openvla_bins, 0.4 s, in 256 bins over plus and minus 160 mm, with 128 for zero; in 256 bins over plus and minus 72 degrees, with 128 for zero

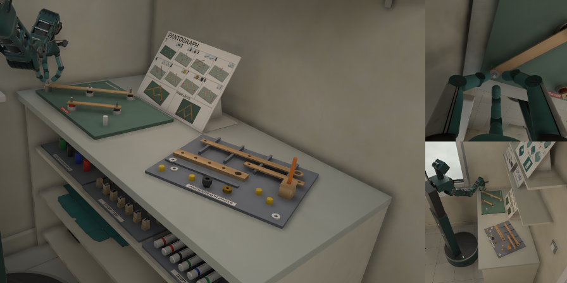R -638 -249 1604, -12 90 43, 51 43 -75, 26, tips 0 -21 153, 18 11 152, -18 10 152. Base. Camera 1393, 12 -90 -43

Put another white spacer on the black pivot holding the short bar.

172 127 86 127 142 134 34 128 131 127 125 127 127 131 126 127 128 128 128
